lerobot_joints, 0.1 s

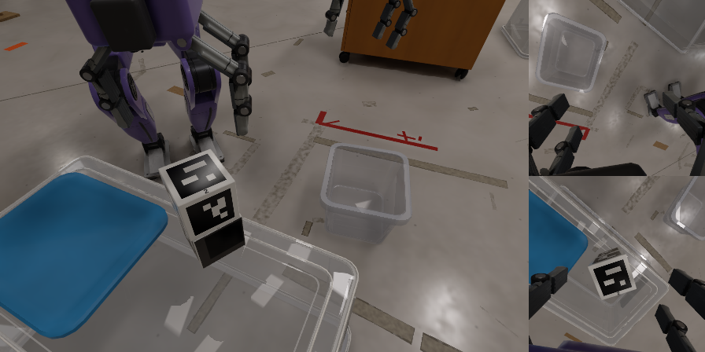R joints 116 45 -58 94 -98 99 -90, 655 36 584, -7 7 -100, 31 95 5, 126. L joints 0 75 46 121 94 -90 18, 437 412 550, -2 -23 -97, -5 -97 23, 123. Torso joints 70. Camera 965 32 782, -67 22 -71, 33 94 -2
{"right_j1.pos": 116.2, "right_j2.pos": 45.5, "right_j3.pos": -58.0, "right_j4.pos": 93.5, "right_j5.pos": -97.5, "right_j6.pos": 98.8, "right_j7.pos": -90.5, "right_grip.pos": 99, "left_j1.pos": -0.3, "left_j2.pos": 75.3, "left_j3.pos": 45.8, "left_j4.pos": 121.2, "left_j5.pos": 93.6, "left_j6.pos": -89.8, "left_j7.pos": 17.6, "left_grip.pos": 96, "t1.pos": 70.4}

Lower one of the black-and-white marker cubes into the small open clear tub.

{"right_j1.pos": 114.6, "right_j2.pos": 45.4, "right_j3.pos": -56.8, "right_j4.pos": 92.8, "right_j5.pos": -97.1, "right_j6.pos": 97.2, "right_j7.pos": -83.3, "right_grip.pos": 97, "left_j1.pos": 4.9, "left_j2.pos": 75.6, "left_j3.pos": 37.7, "left_j4.pos": 116.6, "left_j5.pos": 98.0, "left_j6.pos": -85.0, "left_j7.pos": 12.8, "left_grip.pos": 96, "t1.pos": 70.5}
